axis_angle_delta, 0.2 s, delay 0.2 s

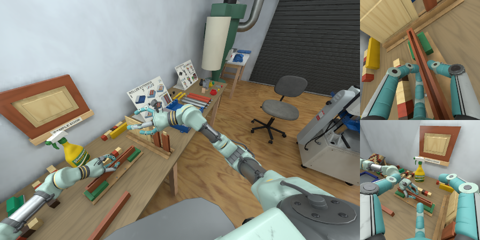R 541 5 354, 38 89 -23, 77 -45 -46, 89, tips 0 -53 146, 45 26 146, -45 26 147. L 594 189 74, 51 -62 -60, -78 -62 -2, 11, tips 0 25 146, 6 -5 143, -6 -5 144. Base. Head -21 40. Camera 106 -29 709, 71 -27 -64, -36 -93 0

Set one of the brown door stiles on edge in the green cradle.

right position: 0.0 0.0 0.0; gripper: 8.9; thumb: 0.0 0.0 0.0; index: 0.0 0.1 -0.1; middle: 0.0 0.0 0.0
left position: 0.0 0.0 -1.3; gripper: 0.8; thumb: 0.0 -3.1 -1.8; index: -0.7 2.0 -1.0; middle: 0.8 2.0 -1.1
base: 0.0 0.0 0.0
